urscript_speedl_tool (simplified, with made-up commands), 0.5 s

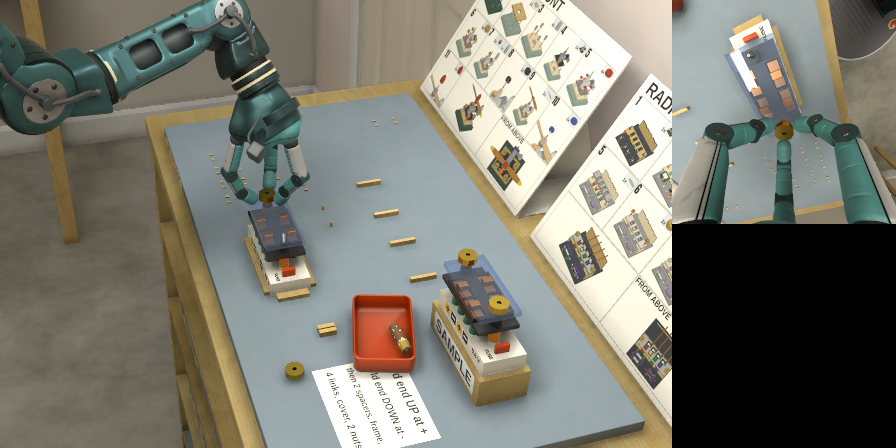R -78 798 1122, 0 100 0, -83 0 56, 26, tips 0 -21 151, 19 11 151, -17 10 151. Base. Camera 1737, 1 61 80, 100 -2 0

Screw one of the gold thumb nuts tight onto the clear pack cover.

speedl(in_tool([0.002, 0.000, 0.000, 0.01, -0.01, -1.85]), a=5)
rq_move(201)
set_thumb([0.000, -0.006, 0.003])
set_index([0.001, 0.002, 0.002])
set_middle([-0.004, 0.002, 0.002])
set_base([0.000, 0.000, 0.000])
